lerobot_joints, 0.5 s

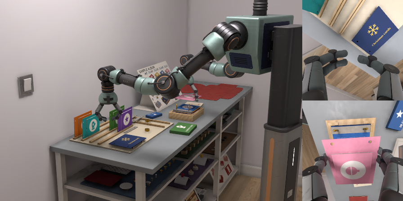R joints 39 -9 59 -7 -98 -13, 613 -156 121, 1 1 -100, 95 30 1, 115, tips 0 -68 146, 12 63 146, -12 64 147. L joints 30 36 66 31 -100 39, 532 516 146, 0 0 -100, -61 -80 0, 21, tips 0 19 129, 12 -18 131, -12 -19 130. Torso joints 816. Base. Camera -898 1633 741, 69 -68 -26, -70 -71 0
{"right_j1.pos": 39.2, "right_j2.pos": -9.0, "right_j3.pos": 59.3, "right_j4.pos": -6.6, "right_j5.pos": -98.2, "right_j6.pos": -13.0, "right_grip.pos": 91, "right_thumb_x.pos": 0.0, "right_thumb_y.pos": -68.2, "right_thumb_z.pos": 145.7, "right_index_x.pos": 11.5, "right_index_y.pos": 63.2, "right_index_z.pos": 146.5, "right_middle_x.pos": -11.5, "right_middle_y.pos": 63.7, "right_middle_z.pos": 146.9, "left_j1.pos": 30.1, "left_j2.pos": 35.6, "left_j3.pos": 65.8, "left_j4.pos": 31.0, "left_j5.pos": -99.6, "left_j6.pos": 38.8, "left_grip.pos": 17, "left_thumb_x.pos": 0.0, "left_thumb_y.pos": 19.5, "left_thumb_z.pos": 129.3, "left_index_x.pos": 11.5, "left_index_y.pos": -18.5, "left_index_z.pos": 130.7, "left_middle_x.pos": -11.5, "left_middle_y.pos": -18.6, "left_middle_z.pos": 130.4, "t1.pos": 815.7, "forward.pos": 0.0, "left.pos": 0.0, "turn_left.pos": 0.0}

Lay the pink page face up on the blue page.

{"right_j1.pos": 38.4, "right_j2.pos": -12.5, "right_j3.pos": 57.7, "right_j4.pos": -12.0, "right_j5.pos": -96.7, "right_j6.pos": -10.2, "right_grip.pos": 79, "right_thumb_x.pos": 0.0, "right_thumb_y.pos": -57.1, "right_thumb_z.pos": 148.6, "right_index_x.pos": 11.5, "right_index_y.pos": 53.9, "right_index_z.pos": 148.0, "right_middle_x.pos": -11.5, "right_middle_y.pos": 55.4, "right_middle_z.pos": 148.4, "left_j1.pos": 30.1, "left_j2.pos": 35.6, "left_j3.pos": 65.9, "left_j4.pos": 31.0, "left_j5.pos": -99.6, "left_j6.pos": 38.8, "left_grip.pos": 16, "left_thumb_x.pos": 0.0, "left_thumb_y.pos": 18.9, "left_thumb_z.pos": 129.3, "left_index_x.pos": 11.5, "left_index_y.pos": -18.0, "left_index_z.pos": 130.6, "left_middle_x.pos": -11.5, "left_middle_y.pos": -17.9, "left_middle_z.pos": 130.4, "t1.pos": 815.7, "forward.pos": 0.0, "left.pos": 0.1, "turn_left.pos": 0.0}
